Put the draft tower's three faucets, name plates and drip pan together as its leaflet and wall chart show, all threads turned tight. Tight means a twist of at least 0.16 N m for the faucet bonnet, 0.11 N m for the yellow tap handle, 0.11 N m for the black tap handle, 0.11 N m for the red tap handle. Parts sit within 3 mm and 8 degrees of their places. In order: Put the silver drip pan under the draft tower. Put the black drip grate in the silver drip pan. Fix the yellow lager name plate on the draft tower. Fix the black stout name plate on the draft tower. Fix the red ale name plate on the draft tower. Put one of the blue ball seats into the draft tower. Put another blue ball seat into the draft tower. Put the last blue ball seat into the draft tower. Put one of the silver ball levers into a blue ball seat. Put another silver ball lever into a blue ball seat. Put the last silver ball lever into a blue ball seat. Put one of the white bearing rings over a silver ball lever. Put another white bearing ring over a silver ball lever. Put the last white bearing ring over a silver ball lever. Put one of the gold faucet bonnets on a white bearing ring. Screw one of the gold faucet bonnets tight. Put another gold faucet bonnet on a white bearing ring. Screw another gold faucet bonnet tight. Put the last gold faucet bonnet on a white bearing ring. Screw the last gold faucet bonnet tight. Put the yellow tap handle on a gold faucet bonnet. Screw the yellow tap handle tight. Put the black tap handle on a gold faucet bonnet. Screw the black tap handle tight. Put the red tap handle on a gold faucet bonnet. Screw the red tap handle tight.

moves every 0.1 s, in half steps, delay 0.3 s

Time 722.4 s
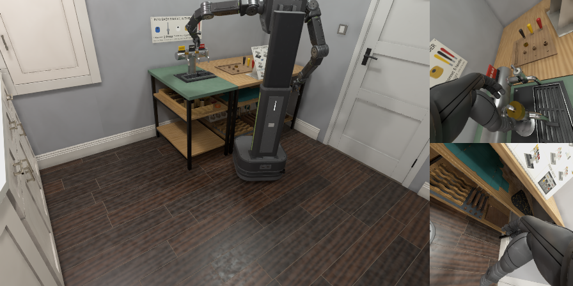C533 R696699772519598495477510597081t513490603i518589604m503590605r489590602l476588586e697596706 L473622818500600500466500406046t513490604i520431605m505431605r491467555l482467550e495544740

hold
L502492499498492501500
L502488499500484500500
L500486500500472500500
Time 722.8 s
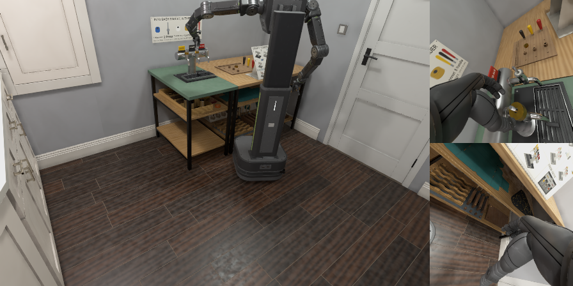C533 R696699772519598495477510597081t513490603i518589604m503590605r489590602l476588586e697596706 L473621818500600500466500406046t513490604i520431605m505431605r491467555l482467551e495544740

L500490500500464500500
L500490500498458501500
L500490500500456500500
L501488502500454500500
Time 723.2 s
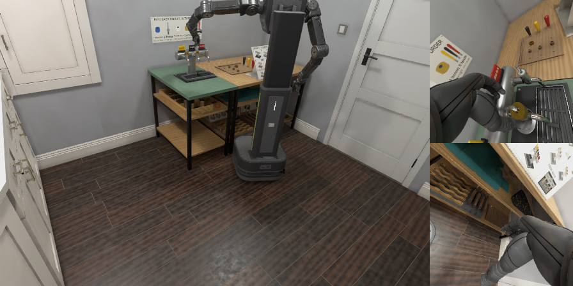C533 R696699772519598495477510597081t513490603i518589604m503590605r489590602l476588586e697596706 L473619818500600500476500403046t513490604i520431605m505431605r491467555l482467551e495542739

L500488500500454500500
L500488503500454500500
L498486501501454502500
L500486503501454502500
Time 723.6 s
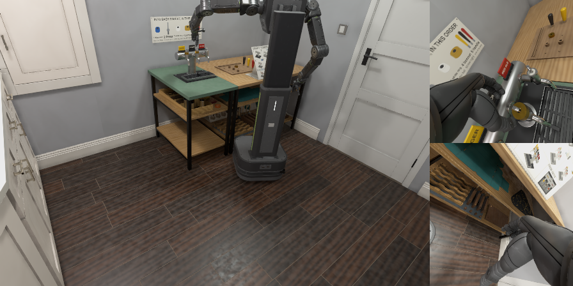C533 R696699772519598495477510597081t513490603i518589604m503590605r489590602l476588586e697596706 L472618818500600499502499400046t513490604i520431605m505431605r491467555l482467551e495538736

L498486501501454502500
L497486502500452500500
L494484502500452500500
L495484504500452500500
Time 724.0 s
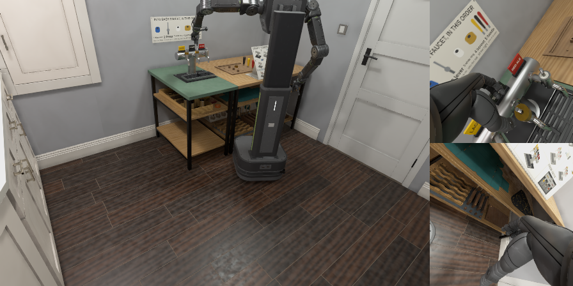C533 R696699771519598495477510597081t513490603i518589604m503590605r489590602l476588586e697596706 L472616819500600499532499405046t513490604i520431605m505431605r491467555l482467551e495536734

L495484504501454502500
L495484504501454502500
L494484502501456502500
L496486501501460502500
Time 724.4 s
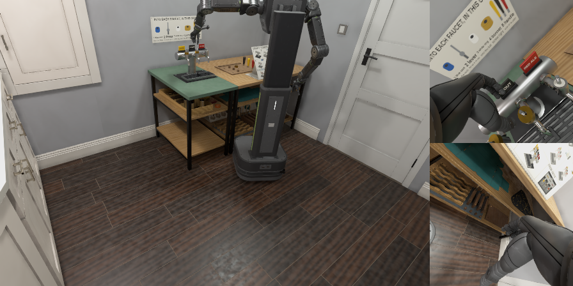C533 R696699771519598495477510597081t513490603i518589604m503590605r489590602l476588586e697596706 L471614819501600499554499416046t513490604i520431605m505431605r491467555l482467551e495536734

L498488501500466500500
L498490501500470500500
L500490500500474500500
L500494500498482501500
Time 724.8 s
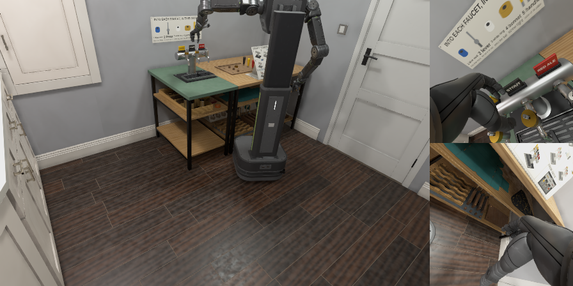C533 R696699772519598495477510597081t513490603i518589604m503590605r489590602l476588586e697596706 L470611820500600500573500432046t513490604i520431605m505431605r491467555l482467551e495536735

L503496500498490501500
hold
hold
hold
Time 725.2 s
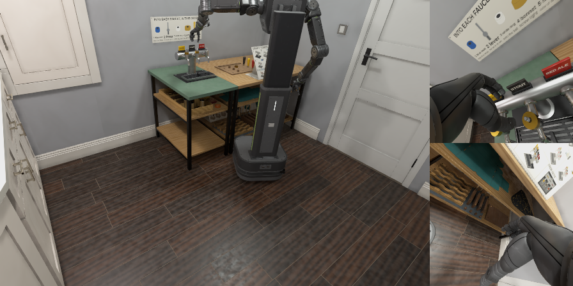C533 R696699772519598495477510597081t513490603i518589604m503590605r489590602l476588586e697596706 L469610820500600500582500443046t513490604i520431605m505431605r491467555l482467551e495538736

L503498498 B500500499
B500499492
B500497479
B500496464
B501494450
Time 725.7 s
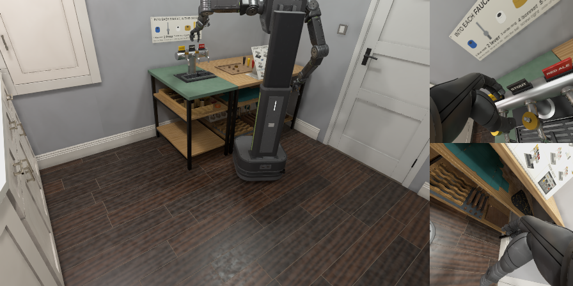C533 R696699771519598495477510597081t513490603i518589604m503590605r489590602l476588586e697596706 L469610820500600499582500443046t513490604i520431605m505431605r491467555l482467551e495538737

B501493440
B500492433
B500491428
B501491428
